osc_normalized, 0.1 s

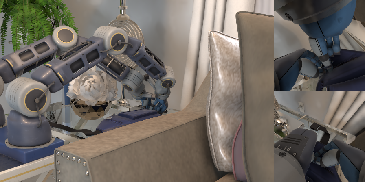R 832 -140 21, -30 52 -80, 94 2 -34, 0, tips 13 32 105, 13 47 106, 5 37 63, -8 34 55. L 842 -107 15, 16 7 -98, -93 -33 -17, 13, tips 12 -27 105, 17 -52 105, 3 -52 105, -11 -52 102. Camera -663 -1345 554, 74 64 -22, 65 -76 1

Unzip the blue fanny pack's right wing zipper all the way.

[0.000, -0.018, -0.001, -0.022, 0.001, -0.001, 1.00, 0.000, 0.000, 0.000, 0.000, 0.000, 0.000, 0.000, 0.000, 0.000, 0.000, 0.000, 0.000, 0.000, 0.000, 0.000, 0.000, 0.000, 0.000, 0.55, 0.000, 0.000, 0.000, 0.006, 0.000, 0.001, 0.000, 0.000, 0.000, 0.000, 0.000, 0.000]
